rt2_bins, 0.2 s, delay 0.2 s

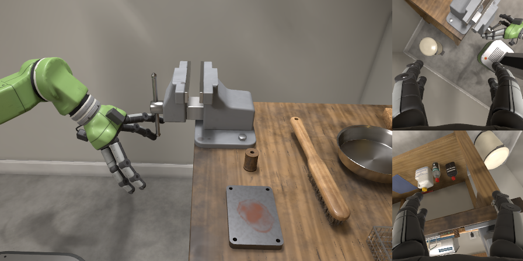R 476 67 859, 67 1 -74, 20 96 20, 126, tips 18 -74 147, 18 74 146, -18 99 131, -18 -74 147. L 533 349 1171, 13 -17 -98, -82 -57 -1, 126, tips 18 74 147, 18 -74 147, -18 -74 147, -18 74 147. Camera 593 -476 1330, -1 81 -59, 100 2 1

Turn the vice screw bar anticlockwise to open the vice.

0 126 128 164 128 128 128 0 128 128 128 128 128 128 128 120 131 128 128 128 129 126 128 128 128 127 0 128 128 128 128 128 128 128 128 128 128 128 128
